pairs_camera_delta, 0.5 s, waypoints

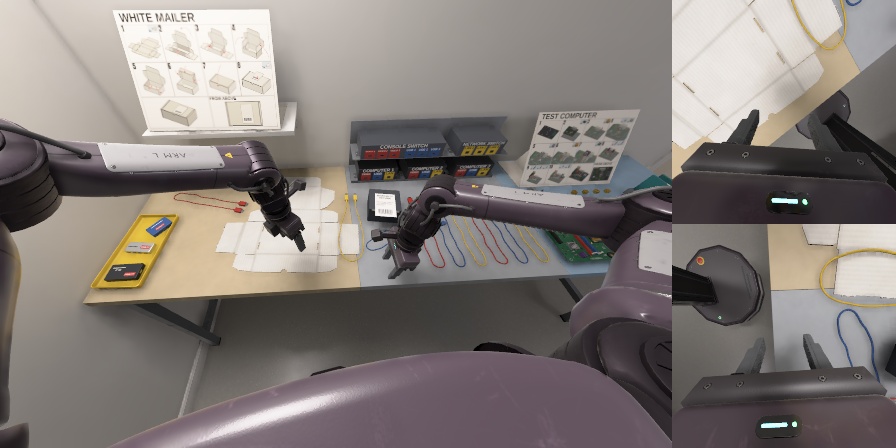R 159 125 668, -17 63 76, -12 -78 62, 55. L -126 45 650, 12 60 79, 74 48 -48, 70. Base. Camera 689, 0 -62 -79

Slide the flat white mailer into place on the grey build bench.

R: position x=+0 y=+0 z=+0 rotation rx=-0.1 ry=+0.0 rz=+0.0 grip=-35 | L: position x=+15 y=+38 z=+62 rotation rx=+7.3 ry=+27.3 rz=+28.4
